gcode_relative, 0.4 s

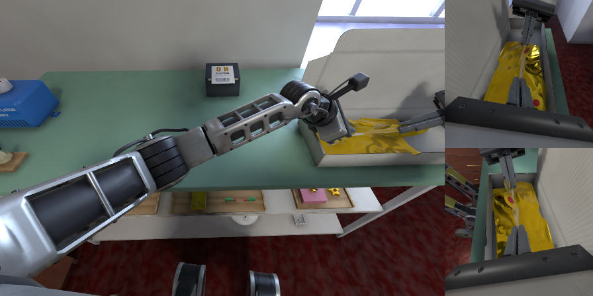R 505 -420 72, 6 77 -64, 96 13 24, 2. L 486 -277 72, 25 -80 -54, -96 -13 -24, 2. Base. Camera 116 8 404, 63 7 -77, 10 -99 0

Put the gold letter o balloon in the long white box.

T1 G91 G1 X0.1 Y-0.7 Z0.0 A0.0 B0.0 C0.0 S12.8
T2 G91 G1 X-0.1 Y-0.7 Z0.1 A0.0 B0.0 C0.0 S12.9
